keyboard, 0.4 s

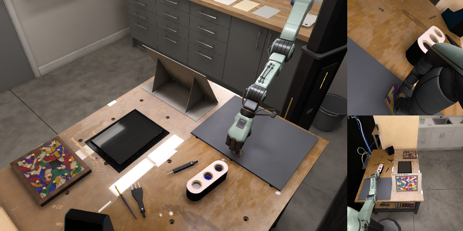R 291 989 810, 0 100 0, -60 0 -80, 1, tips 20 40 149, 22 69 151, 8 52 90, -13 49 80. Base. Camera 1027, 0 69 72, 100 0 0

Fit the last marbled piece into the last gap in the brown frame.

> r4 x1 thumb 0 -1 0 index 0 1 -1 middle 0 0 -1 ring 0 0 -2
